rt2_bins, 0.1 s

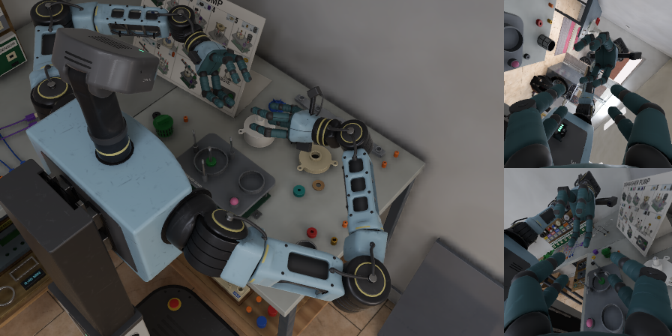R 406 -46 295, -21 95 -23, 85 6 -52, 62, tips 19 -39 131, 19 39 131, -19 38 131, -19 -38 131. L 391 43 329, -20 -96 -19, 44 -27 86, 62, tips 19 39 131, 19 -39 131, -19 -39 131, -19 39 131. Base. Camera -216 -598 1230, 43 41 -81, 69 -72 0

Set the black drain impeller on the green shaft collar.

0 133 130 122 119 148 119 113 128 128 128 128 128 128 128 128 128 128 128 128 128 128 128 128 128 128 112 128 128 128 128 128 128 128 128 128 128 128 128 128 128 128
